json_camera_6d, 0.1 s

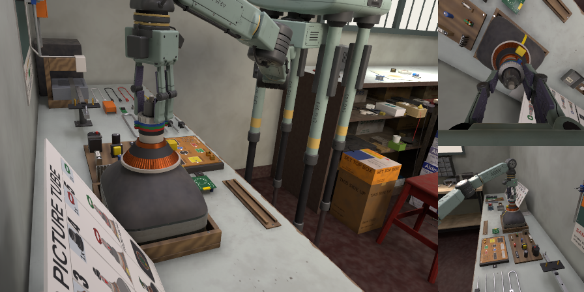R -131 -72 658, -8 93 37, 86 25 -44, 47. Base. Camera 1209, 8 -92 -38
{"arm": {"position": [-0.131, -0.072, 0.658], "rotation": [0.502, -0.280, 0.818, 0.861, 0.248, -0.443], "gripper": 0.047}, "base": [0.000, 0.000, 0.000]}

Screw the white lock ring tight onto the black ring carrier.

{"arm": {"position": [-0.132, -0.070, 0.659], "rotation": [0.503, -0.296, 0.812, 0.861, 0.255, -0.441], "gripper": 0.039}, "base": [0.000, 0.000, 0.000]}
